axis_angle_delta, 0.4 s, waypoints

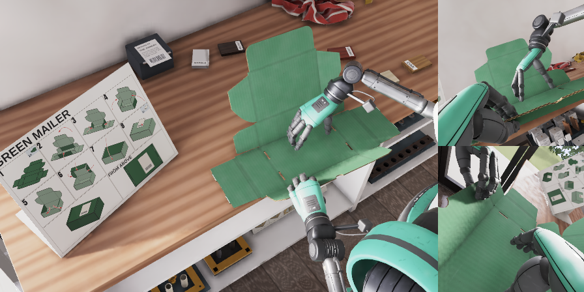R 469 -179 885, 0 0 -100, 26 97 0, 95, tips 15 -8 124, 21 102 125, 4 102 125, -13 102 121, -27 100 105. L 366 -48 887, 47 -56 -68, -72 21 -66, 0, tips 15 -40 124, 21 -53 125, 5 -54 126, -13 -55 121, -28 -54 109. Base. Camera 18 594 1924, 46 -42 -78, -68 -73 -1

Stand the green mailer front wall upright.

right position: 0.0 0.0 0.0; rotation: -0.30 -0.93 0.21 0.2; gripper: 9.5; thumb: 0.0 0.0 0.1; index: 0.0 0.0 0.0; middle: 0.0 0.0 0.0; ring: 0.0 0.0 0.0; little: 0.0 0.1 0.0
left position: -1.4 0.3 -0.1; rotation: 0.01 0.00 1.00 5.4; gripper: 0.0; thumb: 0.3 -2.2 -0.9; index: -0.1 1.2 -0.5; middle: 0.0 0.6 -0.3; ring: 0.1 0.2 0.0; little: 0.1 0.1 0.0
